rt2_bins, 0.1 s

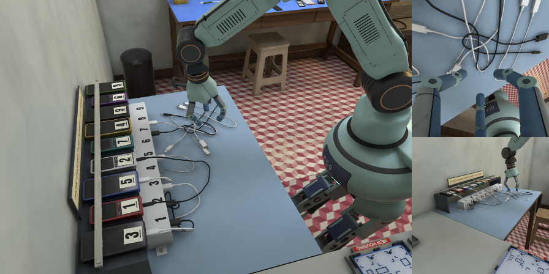R 419 -170 83, -20 -7 -98, -90 -39 21, 56, tips 0 -36 147, 31 18 147, -31 18 147. Base. Camera 615 573 672, -18 -73 -66, -97 25 0

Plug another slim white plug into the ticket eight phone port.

0 147 131 125 131 123 144 155 128 128 128 128 128 128 128 128 128 128 128 128
